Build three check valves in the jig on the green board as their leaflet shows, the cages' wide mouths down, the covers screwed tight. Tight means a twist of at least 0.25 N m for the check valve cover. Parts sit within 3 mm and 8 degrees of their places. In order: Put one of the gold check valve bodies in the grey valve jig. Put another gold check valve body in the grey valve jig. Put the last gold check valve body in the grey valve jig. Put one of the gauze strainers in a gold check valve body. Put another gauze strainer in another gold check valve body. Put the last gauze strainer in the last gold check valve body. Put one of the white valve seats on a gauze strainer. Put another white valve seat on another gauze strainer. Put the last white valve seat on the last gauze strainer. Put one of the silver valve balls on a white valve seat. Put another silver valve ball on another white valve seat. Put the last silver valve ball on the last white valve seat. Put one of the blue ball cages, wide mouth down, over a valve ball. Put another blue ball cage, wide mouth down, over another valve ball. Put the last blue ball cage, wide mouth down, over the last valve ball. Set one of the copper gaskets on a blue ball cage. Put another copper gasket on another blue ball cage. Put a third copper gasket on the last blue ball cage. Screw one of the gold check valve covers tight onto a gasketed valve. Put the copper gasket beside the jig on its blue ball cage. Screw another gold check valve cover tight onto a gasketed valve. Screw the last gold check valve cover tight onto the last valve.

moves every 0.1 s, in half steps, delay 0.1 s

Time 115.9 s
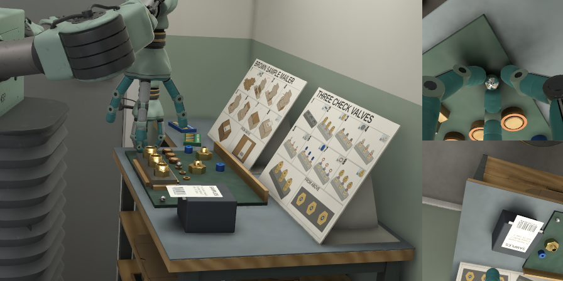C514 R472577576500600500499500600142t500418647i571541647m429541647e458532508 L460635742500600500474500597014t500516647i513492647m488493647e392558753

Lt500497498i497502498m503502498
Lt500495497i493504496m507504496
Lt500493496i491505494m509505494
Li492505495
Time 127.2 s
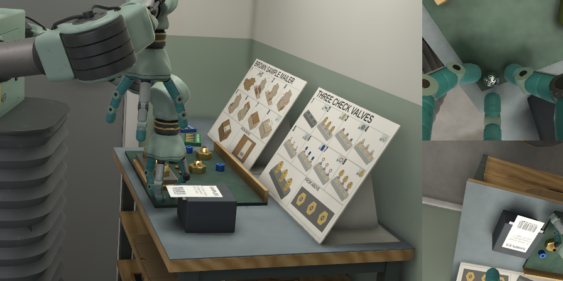C514 R472577575500600500500500600142t500418647i571541647m429541647e458532508 L479634639500600500594500534027t500522647i519489646m481489647e458577705

hold
hold
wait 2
Lt500495500i496502500m504503500
hold
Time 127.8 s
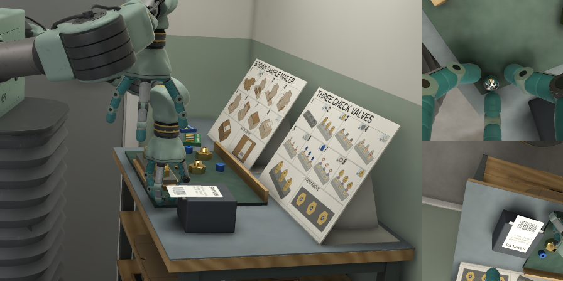C514 R472577575500600500500500600142t500418647i571541647m429541647e458532508 L479635639500600500594500534027t500521647i519489647m481489647e458577705

Lt500495500m501500500
Lt500495500i496503500m500500499
Lt500495500i496502500
Lt500495500i496502500
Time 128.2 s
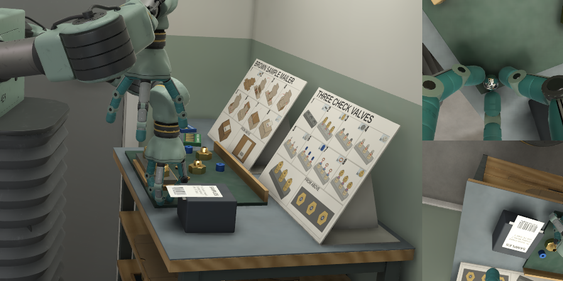C514 R472577575500600500500500600142t500418647i571541647m429541647e458532508 L479635639500600500594500534018t500515647i514492647m482490646e458577705

Lt500494500i496503500
Lt500494500i496503500
Lt500494499i496503500
Lt500497499i498501499
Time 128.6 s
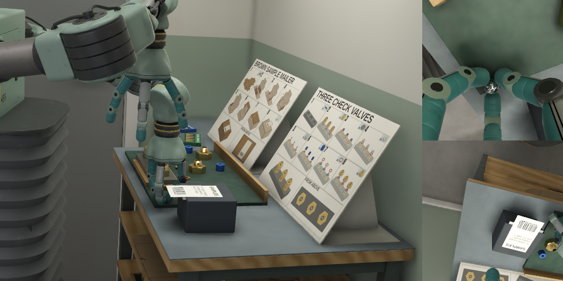C514 R472577575500600500500500600142t500418647i571541647m429541647e458532508 L480635639501600500594499534012t500510648i510495647m482489646e458577705

Lt500496497i495502497m506503498
Lt500494496i491504495m510506496
L496496499
L498488501i493503496
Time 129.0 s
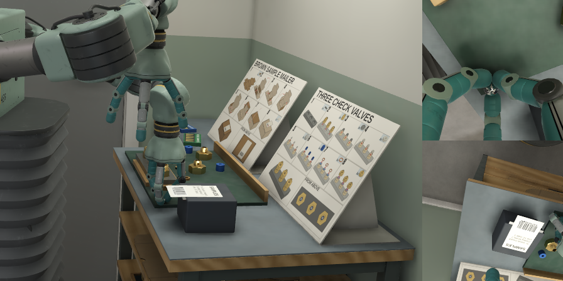C514 R472577575500600500500500600142t500418647i571541647m429541647e458532508 L479635639500600500594500534009t500508646i508496646m482490646e457577705

L497474503
L499456511m509505496
L494440531i493502496
L492428560
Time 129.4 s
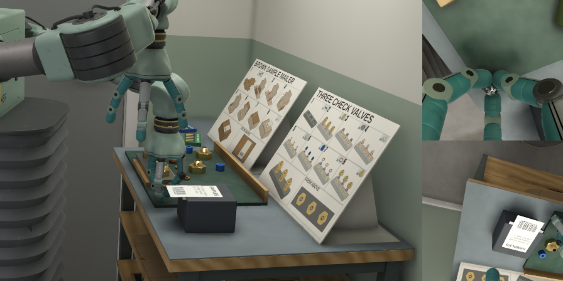C514 R472577575500600500500500600142t500418647i571541647m429541647e458532508 L479630640500600500594500534009t500508646i509496646m482490646e458574707

L488426591
L487434616
L484448627
L485464629
